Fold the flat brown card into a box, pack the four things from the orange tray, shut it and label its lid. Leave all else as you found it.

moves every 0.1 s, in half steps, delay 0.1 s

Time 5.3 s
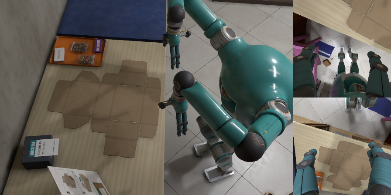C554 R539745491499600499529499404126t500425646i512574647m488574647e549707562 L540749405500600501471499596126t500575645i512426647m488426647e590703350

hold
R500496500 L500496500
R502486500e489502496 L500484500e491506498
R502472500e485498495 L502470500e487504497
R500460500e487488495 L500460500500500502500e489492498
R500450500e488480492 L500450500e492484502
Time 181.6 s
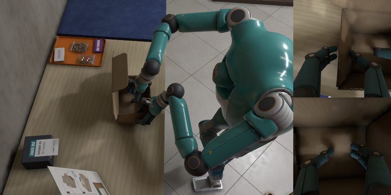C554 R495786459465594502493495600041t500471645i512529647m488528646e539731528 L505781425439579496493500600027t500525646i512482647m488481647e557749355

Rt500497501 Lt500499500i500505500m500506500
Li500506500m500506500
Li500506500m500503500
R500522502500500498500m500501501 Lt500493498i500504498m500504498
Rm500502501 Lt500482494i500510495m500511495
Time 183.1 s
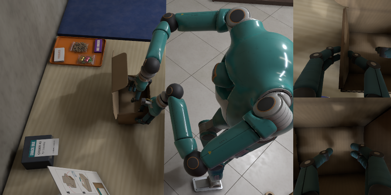C554 R496779459465594502493495600045t500467647i512529647m488530648e538728529 L504782424440580496493500600013t500520644i512491645m488491645e557749355

R529416492m500499499
R522436495t500502499m500499499
R510470498
hold
hold
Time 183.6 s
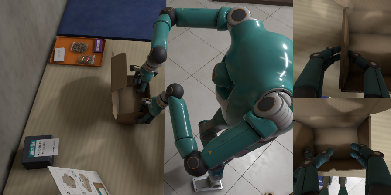C554 R501765458465594502493495600042t500470646i512529647m488529647e536721528 L504782424440580496493500600012t500520644i512491645m488491645e557749355

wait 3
R500504502 L502500500
hold
R502504500
hold
R500502500
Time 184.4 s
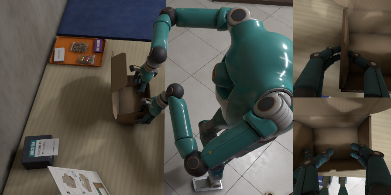C554 R501766458465594502493495600042t500470645i512529647m488529647e537722528 L504781424440580496493500600012t500520644i512491645m488491645e557749355

R502496498496502499500t500496500i500504500m500504500
R513472485477508499500t500488500i500513500m500513500
R522450469454514498500t500488500e517518531
R509448455434520496500
R490460445419524495500 Li500515493m500515493
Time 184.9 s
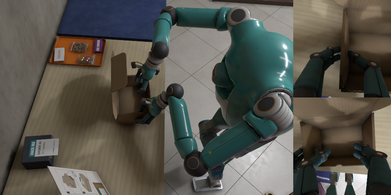C554 R504758453466592483500519598064t500459646i512540647m488540647e540725534 L504781424440580496493500600012t500520644i512491645m488491645e557748355

R478476437415524494500
R475488432415526496500
R472500426415526496500
R471506420420522497500
R465510405449514499500
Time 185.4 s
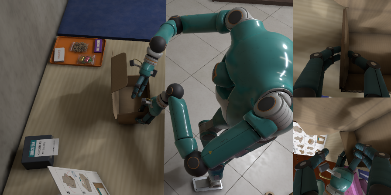C554 R497753434459558430522581555067t500457645i512542647m488542647e553750535 L504782424440580496493500600012t500520644i512491645m488491645e557749355

R465512395
R477508421
R492506463
R500502490
hold
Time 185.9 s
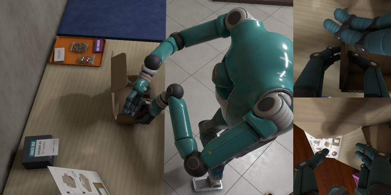C554 R490754416456547424524588540067t500457645i512542647m488542647e550754521 L504781424440580496493500600012t500520644i512491645m488491645e557749355

hold
hold
hold
hold
R500498500
hold
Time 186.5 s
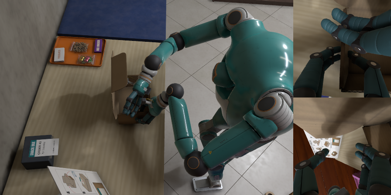C554 R491754416456547424524588541067t500457645i512542647m488542647e550754521 L504782424440580496493500600012t500520644i512491645m488491645e557749355

hold
hold
R499512506
R500524510
R499528506
R500526502
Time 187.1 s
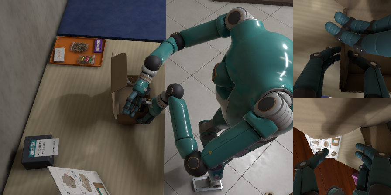C554 R491756417456547423524588540066t500457645i512541647m488540647e551755522 L504782424440580496493500600011t500520644i512491645m488491645e557749355

R500528502
R498532502i500505501m500506500 Lt500483493i500512495m500510496
R496532501m500510500 Lt500485493i500511495
R496534501500500500500i500510501m500513500 Lt500483492i500513494m500512495
Ri500513501m500516500 Lt500481491i500515493m500514494
